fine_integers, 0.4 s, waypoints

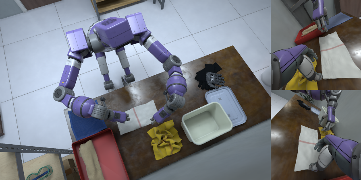R 570 -86 96, -4 -5 -100, 41 91 -6, 53, tips 14 13 124, 24 81 125, 6 80 125, -10 40 66. L 642 140 88, -4 4 -100, -38 92 6, 52, tips 15 -13 124, 24 -81 125, 6 -80 125, -10 -40 66. Base. Camera 817 -68 1200, -33 11 -94, 33 95 0
56980,-8611,9647,-6466,-30417,821,5257,1446,1299,12415,2391,8064,12524,614,8049,12510,-998,4041,6635,64162,13994,8762,5975,-30467,-773,5227,1499,-1329,12409,2408,-8065,12533,648,-8047,12524,-1009,-4023,6620,0,0,0

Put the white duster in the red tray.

53533,-7467,8792,-115,-31394,-512,5993,1514,891,12416,2393,8461,12524,617,8491,12508,-996,4041,6646,63067,12141,8698,137,-31382,488,5990,1492,-875,12410,2409,-8438,12533,650,-8510,12521,-1011,-4022,6631,-17,1,0
